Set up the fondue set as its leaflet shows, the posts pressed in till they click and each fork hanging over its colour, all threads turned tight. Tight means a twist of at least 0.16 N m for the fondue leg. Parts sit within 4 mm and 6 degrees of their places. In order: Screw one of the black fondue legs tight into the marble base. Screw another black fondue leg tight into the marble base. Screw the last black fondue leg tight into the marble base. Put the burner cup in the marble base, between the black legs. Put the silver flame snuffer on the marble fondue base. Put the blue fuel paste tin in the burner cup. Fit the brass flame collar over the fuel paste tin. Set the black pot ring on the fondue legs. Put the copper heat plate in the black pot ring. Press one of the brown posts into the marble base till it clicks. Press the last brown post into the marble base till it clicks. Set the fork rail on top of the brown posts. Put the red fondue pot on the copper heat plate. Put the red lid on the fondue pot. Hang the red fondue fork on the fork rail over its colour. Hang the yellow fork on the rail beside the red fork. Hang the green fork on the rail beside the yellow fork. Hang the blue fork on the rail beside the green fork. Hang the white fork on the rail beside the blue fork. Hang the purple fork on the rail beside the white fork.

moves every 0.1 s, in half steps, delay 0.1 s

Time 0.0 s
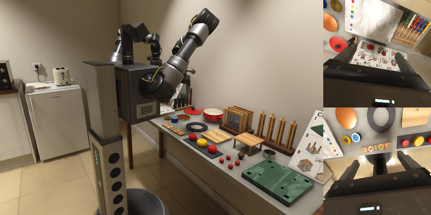C519 R533586551500600500561500421110e554483499 L490574662500600500439500579110e431497643

hold
R500496500 L500496500
R500486500e500486500 L500484500e500486500
R500470500e501470502 L500470500e500470500
R500458500e500458500 L499458498e500458500
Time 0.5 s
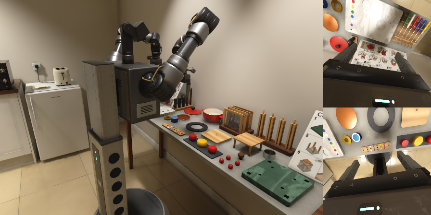C519 R533583551500600500561500421110e554480499 L490570663500600500439500579110e431493643

R499450498e498454496 L499450498e501454497
R499448498e497454495 L499448498e501452497
R500452500e498456496 L500452500e501456497
R500460500e500460500 L500460500e500458500
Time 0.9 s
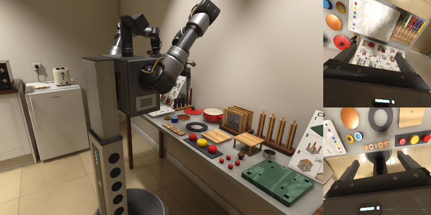C519 R533572551500600500561500421110e553470498 L490560662500600500439500579110e431483642

R500462500e501460502 L500462500e501460502
R500460500e501458502 L500460500e500460500
R500456500e500456500 L500456500e500458500
R499458498e500458500 L499456498e500458500
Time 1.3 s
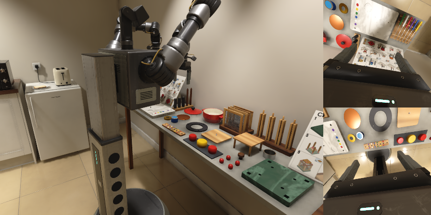C519 R533563551500600500561500421110e553461498 L490551663500600500439500579110e431475642

R499458498e500460500 L499458498e500458500
R500460500e500460500 L500462500e500460500
R500466500e502462504 L500466500e499462503
R500480500e505472509 L500480500e499472507
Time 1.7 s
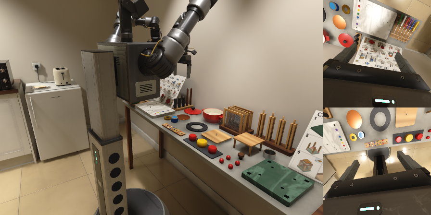C519 R533555551500600500561500421110e553452499 L490542662500600500439500579110e431466642

hold
hold
hold
hold
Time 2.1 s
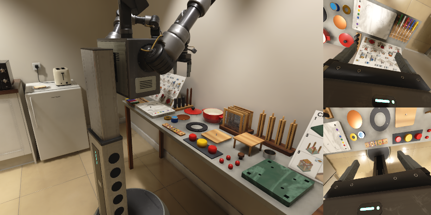C519 R533554551500600500561500421110e554451500 L490542663500600500439500579110e431465643

hold
L473488514501494497460e474488493
L444482531502486495460e443482489
L415478544503480492460e413484489
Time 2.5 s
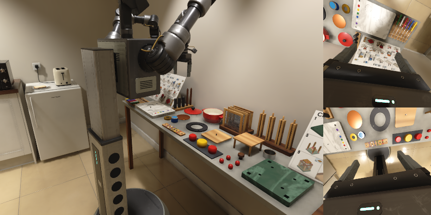C519 R533554551500600500561500421110e554451500 L485540666502600501435500576106e425463642

L393480549502474490460e395492489
L380488547498470488460e380506490
L378500539494470485463e374518487
L381520528490470480500e372532483
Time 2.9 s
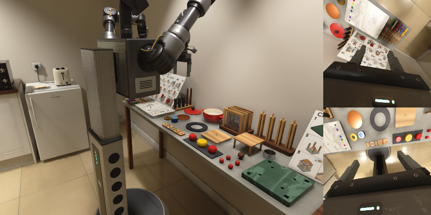C519 R532554551500600500561500421110e554451500 L460538675511599501422508562048e400464639

L388540518484470479500e368560490
L403568503478472475500e374592500
L426592491474474471500e386612503
L463612476468480469500e411630510
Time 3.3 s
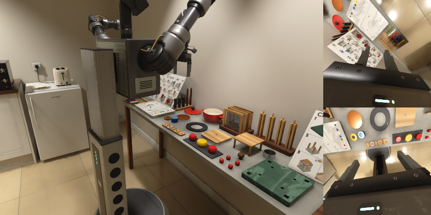C519 R532554551500600500561500421110e554451499 L440551676531594490415533541040e373482638

L504618464466488473500
L544612455467498476500
L568600449471504479500e508618532
L586586444473508483500e529642539
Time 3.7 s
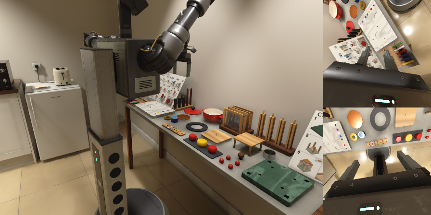C519 R532554551500600500561500421110e554451500 L446575668549582470422556527040e367509644

L597574443477512485500e553660538
L600560441480516488500e573640536
L608546439484520490500e587596533
L613538435487522496500e600562536
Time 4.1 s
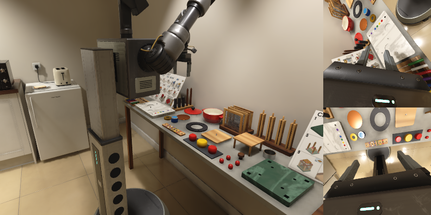C519 R532554551500600500561500421110e554451500 L468589655552571452431568526040e382537652

L613528436493524499500e604536531
L613522435496526502500e615520530
L610518434502528504500e626502529
L609516437509530509500e639482525
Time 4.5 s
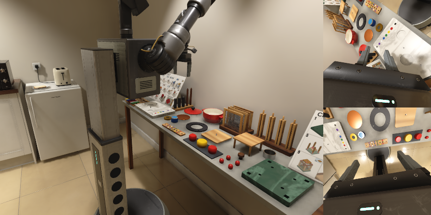C519 R533554551500600500561500421110e554451499 L492594641540570441436568536040e407542659

L611514440518532513500e655460516
L616512453534534518500e681432505
L615514474550534523500e699406484
L604518514568528526500e692386457
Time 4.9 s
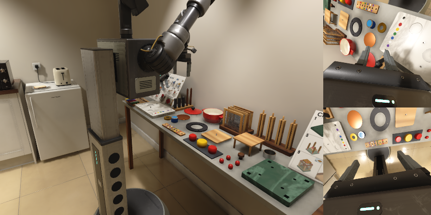C519 R533554551500600500561500421110e554451500 L516597632516586451441548565040e444529659

L593526549580524524500e680388434
R499500498 L563548560569514516500e628444438
L535572550549506508500
L510574528527502504500
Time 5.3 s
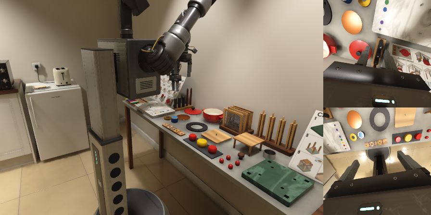C519 R533554550500600500561500421110e554451499 L531607642500600495446504584040e473517647

L497558511512500501500
L494534501
hold
hold
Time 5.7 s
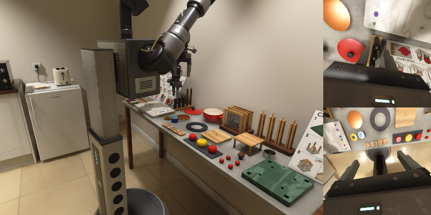C519 R533554551500600500561500421110e554451499 L531615643500600501446499584040e475521646

hold
L497520499497500499500
L497540499
L498554501
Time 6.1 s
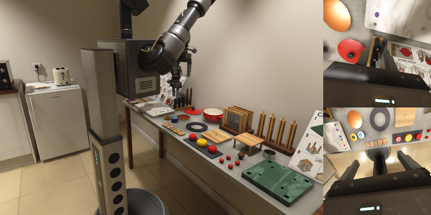C519 R533554551500600500561500421110e554451499 L530619643500600499446501584040e475524646

L502554499
L501546497
L499532498
L500516500
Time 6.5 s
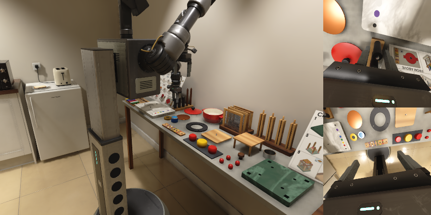C519 R533554551500600500561500421110e554451499 L530628643500600499446501584040e476531645

hold
L500500500
hold
L499498498500500500460
L500498500
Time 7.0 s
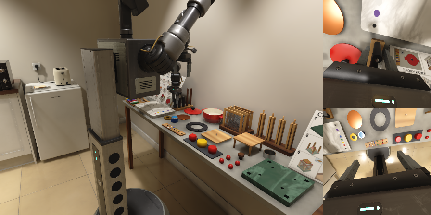C519 R533554551500600500561500421110e554451499 L530629643500600500446501584040e476531645

hold
L500500500
hold
hold
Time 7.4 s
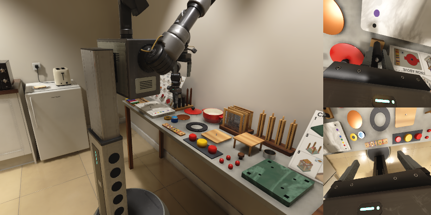C519 R533554551500600500561500421110e554451499 L530629643500600500446500584024e476531645

L499496498
L500478500
L496458502e493466508
L477448512500492500500
L451452528500484500500
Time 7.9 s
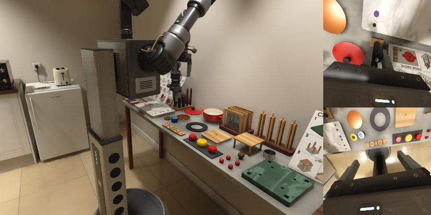C519 R533554551500600500561500421110e554451499 L529622644500600500445500583024e474526647

L422466545500472500500
L402484558498462501500
L390498562498458501500e395498546
L394504560500458500500e398498537
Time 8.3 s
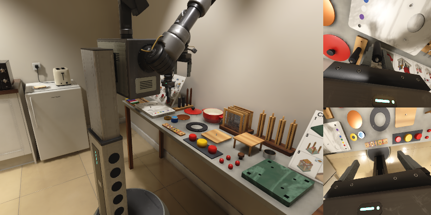C519 R533554551500600500561500421110e554451499 L509618655500600499426501567024e454524657

L406508553500462500500
L419512544500468500500
L442518532501478502500
L467522519501490502500
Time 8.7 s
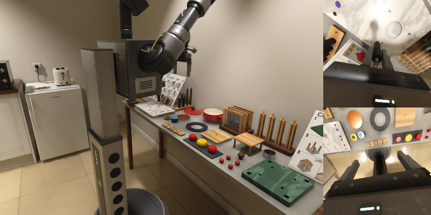C519 R533554551500600500561500421110e554451499 L492620664501600500412501548024e437525661

L487514509
L496504502
L499498498500500500500
L499498498
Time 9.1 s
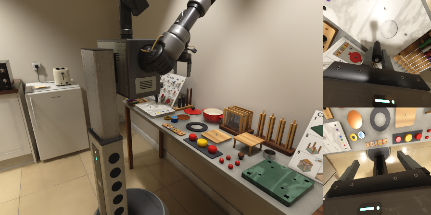C519 R533554551500600500561500421110e554451499 L490622666500600500412500547024e436526661

hold
hold
L502500499
L502502499
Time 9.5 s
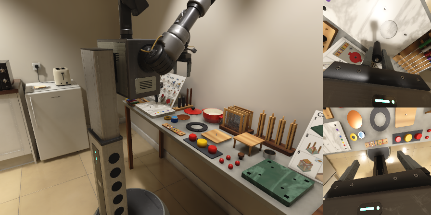C519 R533554551500600500561500421110e554451499 L490622666500600500412500547024e436526661

L502510499
L500516500
L500520500
L500518500
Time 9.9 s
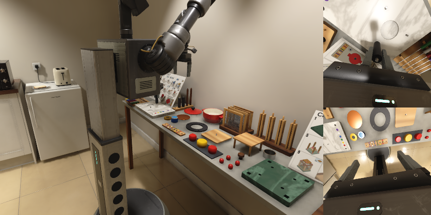C519 R533554551500600500561500421110e554451499 L491626666500600500412500547024e437528661

L500510500
L500502500
hold
hold
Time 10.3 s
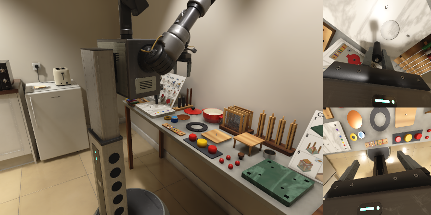C519 R533554551500600500561500421110e554451499 L490627666500600500412500547024e437529661

L500502500500518500500
L500502500500542500500e502490499
L500502500500572500500
L500502500500594500500
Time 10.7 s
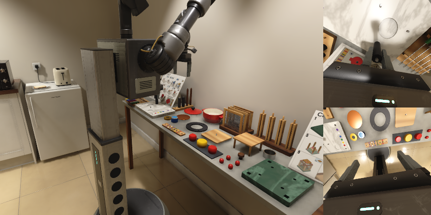C519 R533554551500600500561500421110e554451499 L490627666500600500428500570024e438527661

L500502500500604500500e511480499
L502502499500606500500
L501502497500606500500
L501502497499606498500
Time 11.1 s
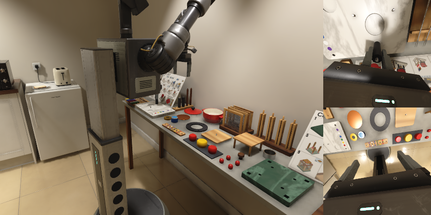C519 R533554551500600500561500421110e554451500 L490627666500600500497500600024e440524661

L501502497499606498500
L501502497499608498500
L501502497499606498500
L500502496500606500500e502500499
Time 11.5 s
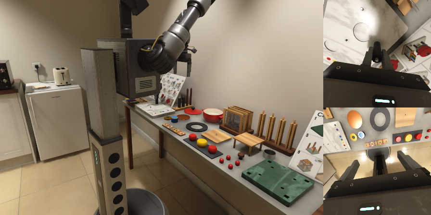C519 R533554551500600500561500421110e554451500 L490627666500600500568500573024e441521660

L500502496500606500500
L500502496499604498500e494508501
L500502496500606500500
L499502494500606500500e498504501
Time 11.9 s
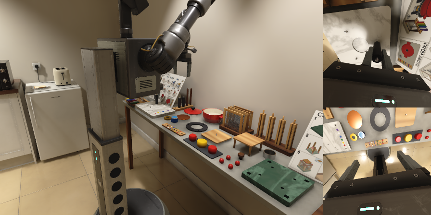C519 R533554551500600500561500421110e554450500 L491627666500600500600500504024e441521660

L499500494499606498500e493506499
L499500494498606501500
L497500495500606500500e498502501
L497500495498606501500
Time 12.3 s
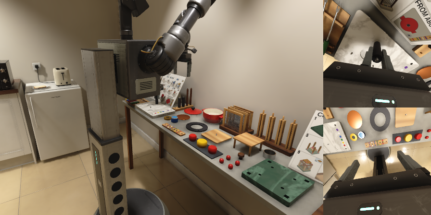C519 R533554551500600500561500421110e554451499 L491627666500600500574500433024e441522660

L497500495498606501500e501502502
L497500495498606501500
L495500496498604501500e501498502
L495500496500606500500e495504503
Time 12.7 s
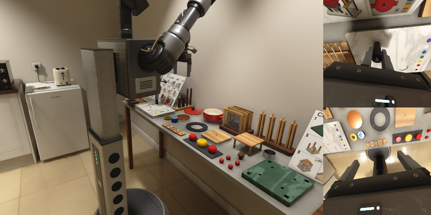C519 R533554551500600500561500421110e554451499 L491627666500600500505500400024e441521660

L496500497500606500500
L496500497500606500500e496504502
L496500497500606500500
L496500497500606500500
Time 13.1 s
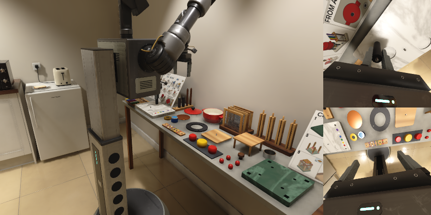C519 R533554551500600500561500421110e554451499 L491627666500600500434500425024e441521660

L497500499500606500500
L497500499500600500500
L497500499500562500500
L497500499500522500500
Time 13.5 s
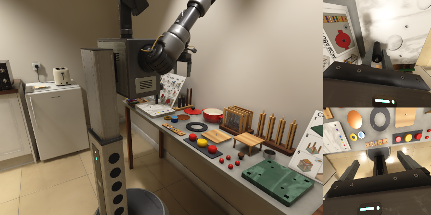C519 R533554551500600500561500421110e554451499 L491627666500600500402500481024e443519660

hold
hold
L497500499500480500510
L497500499500456500508
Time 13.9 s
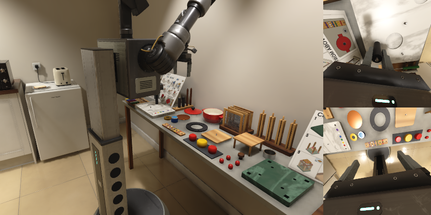C519 R533554551500600500561500421110e554451499 L491627666500600500403500478024e442519660

L497500499500428500500
L498500501500404500500
L501500502500392500500
L502500499500392500500
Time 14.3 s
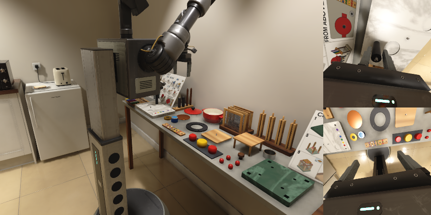C519 R533554551500600500561500421110e554451499 L490627666500600500435500424032e440523661

L502500499500392500500
L500500500500390500500e494512501
L500500500500392500500
L500498500500392500500
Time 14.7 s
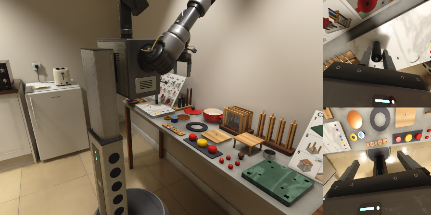C519 R533554551500600500561500421110e554451499 L491627666500600500509500400032e439526661

L500500500500392500500
L500500500500394500500
L500500500500392500500
L499500498498392501500
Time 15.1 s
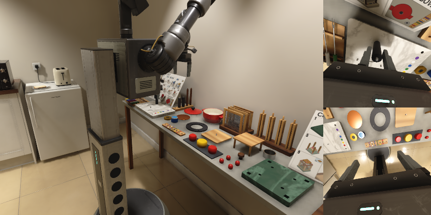C519 R533554551500600500561500421110e554451499 L491627666500600500577500437032e437530661

L499500498498392501500e500510500
L500500500500390500500
L500498500501392502500
L500500500501392502500
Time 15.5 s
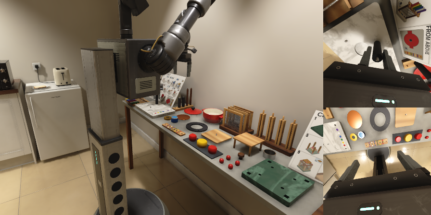C519 R533554551500600500561500421110e554451499 L490627666500600500599500512032e436533661

L502500499500394500500
L500500500500392500500
L500500500500392500500e497504499
L499500498500394500500e503494501
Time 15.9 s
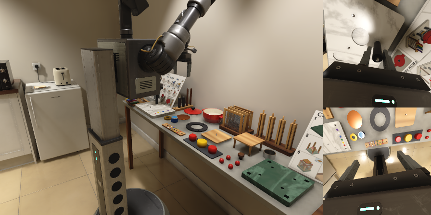C519 R533554551500600500561500421110e554451499 L490627666500600500561500579032e435536660

L501498497500392500500
L501500497500392500500e500502500
L500500500500390500500e500498500
L501500502500390500500
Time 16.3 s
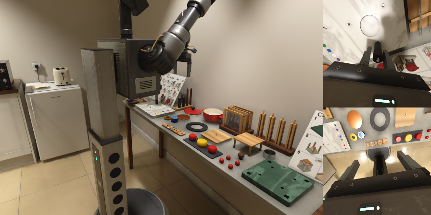C519 R533554551500600500561500421110e554451499 L491627666500600500486500599032e435535660

L500500500498392501500e502504499
L499500498498392501500e500494500
L500498500500394500500
L500500500500400500500
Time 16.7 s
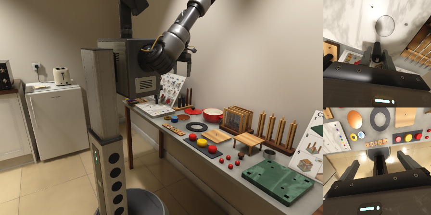C519 R533554551500600500561500421110e554451500 L491627666500600500419500559032e435536660

L500500500500436500500
hold
L500500500500496500500
hold
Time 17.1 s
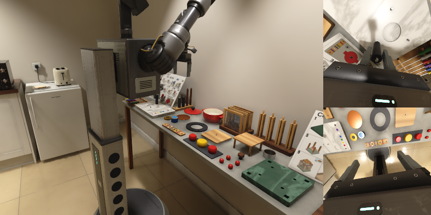C519 R533554551500600500561500421110e554451500 L490627666500600500406500534032e435537660

L499500498500504500468
L499498498500520500500
L500498500500542500500e505488502
L500498500500570500500
L500498500502594499500
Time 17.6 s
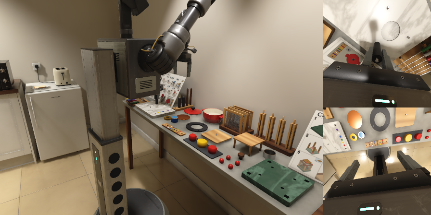C519 R533554551500600500561500421110e554451499 L490627666500600500416500554024e435535660

L502498499500604500500
L502498499500606500500e503482501
L502498499499606498500
L502498499500608500500
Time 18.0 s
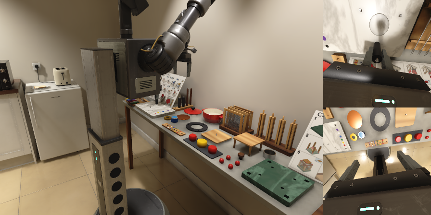C519 R532554551500600500561500421110e554451499 L490627666500600500476500597024e436532661

L501498497499606498500
L503498496499606498500e503480501
L503498496499608498500
L502498495499608498500
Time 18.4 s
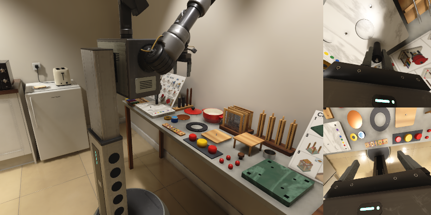C519 R533554551500600500561500421110e554451499 L490627666500600500552500586024e437529661

L502498495500606500500
L502498495500606500500e511478499
L501498493500608500500
L499498494500608500500
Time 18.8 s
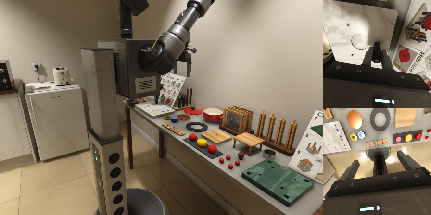C519 R533554551500600500561500421110e554451500 L491627666500600500597500524024e439525661

L499498494500608500500
L499498494500608500500
L499498494500608500500
L497498495500606500500
